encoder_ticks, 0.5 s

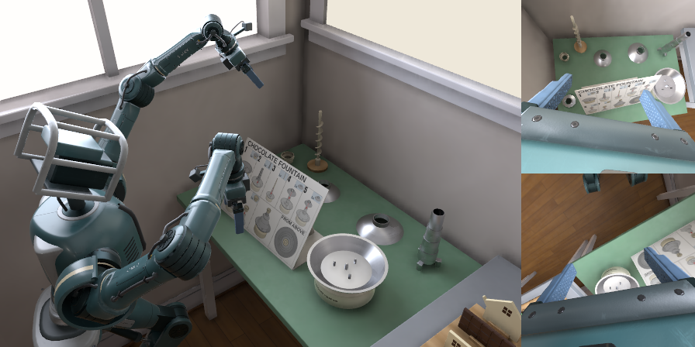R joints 136 26 -104 91 -49 98 -118, 404 -95 377, 0 0 -100, 0 100 0, 110. L joints 144 27 -121 41 -62 88 8, 590 327 554, 57 0 -82, -1 -100 0, 110. Torso joints 314. Base. Camera 227 -992 1167, 22 78 -59, 96 -29 -3
3596,2348,862,3080,1488,3159,704,110,3682,2356,666,2512,1343,3054,2142,110,314,0,0,2048

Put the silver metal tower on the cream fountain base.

3596,2349,862,3079,1488,3159,703,110,3681,2355,666,2510,1343,3054,2141,110,314,94,-59,2111
